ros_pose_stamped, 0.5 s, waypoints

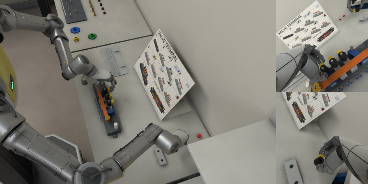R 751 -360 73, 6 -9 -99, 84 54 0, 35, tips 14 24 134, 26 75 135, 7 75 135, -11 47 60. L 517 62 90, 0 -4 -100, -100 8 0, 37, tips 14 -23 134, 26 -74 135, 7 -76 136, -11 -47 60. Base. Camera 380 -796 1221, 21 56 -80, 95 -32 2
right_pose: {position: {x: 0.7513, y: -0.3601, z: 0.0733}, orientation: {x: 0.478, y: 0.877, z: -0.026, w: 0.047}}
right_gripper: {position: 0.0350}
right_thumb: {thumb_x: 0.0142, thumb_y: 0.0238, thumb_z: 0.1340}
right_index: {index_x: 0.0258, index_y: 0.0748, index_z: 0.1355}
right_middle: {middle_x: 0.0067, middle_y: 0.0751, middle_z: 0.1353}
right_ring: {ring_x: -0.0110, ring_y: 0.0466, ring_z: 0.0599}
left_pose: {position: {x: 0.5166, y: 0.0622, z: 0.0901}, orientation: {x: 0.677, y: -0.736, z: 0.011, w: 0.014}}
left_gripper: {position: 0.0367}
left_thumb: {thumb_x: 0.0140, thumb_y: -0.0226, thumb_z: 0.1339}
left_index: {index_x: 0.0260, index_y: -0.0745, index_z: 0.1350}
left_middle: {middle_x: 0.0066, middle_y: -0.0765, middle_z: 0.1357}
left_ring: {ring_x: -0.0107, ring_y: -0.0470, ring_z: 0.0601}
base: {forward: 0.0000, left: 0.0000, turn_left: 0.000}

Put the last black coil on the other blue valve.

right_pose: {position: {x: 0.6798, y: -0.2679, z: 0.1195}, orientation: {x: 0.553, y: 0.831, z: -0.030, w: 0.041}}
right_gripper: {position: 0.0212}
right_thumb: {thumb_x: 0.0151, thumb_y: 0.0377, thumb_z: 0.1312}
right_index: {index_x: 0.0247, index_y: 0.0660, index_z: 0.1335}
right_middle: {middle_x: 0.0066, middle_y: 0.0701, middle_z: 0.1330}
right_ring: {ring_x: -0.0110, ring_y: 0.0463, ring_z: 0.0597}
left_pose: {position: {x: 0.5218, y: 0.0671, z: 0.1076}, orientation: {x: 0.682, y: -0.731, z: 0.017, w: 0.012}}
left_gripper: {position: 0.0495}
left_thumb: {thumb_x: 0.0130, thumb_y: -0.0176, thumb_z: 0.1339}
left_index: {index_x: 0.0260, index_y: -0.0831, index_z: 0.1350}
left_middle: {middle_x: 0.0066, middle_y: -0.0839, middle_z: 0.1358}
left_ring: {ring_x: -0.0107, ring_y: -0.0441, ring_z: 0.0671}
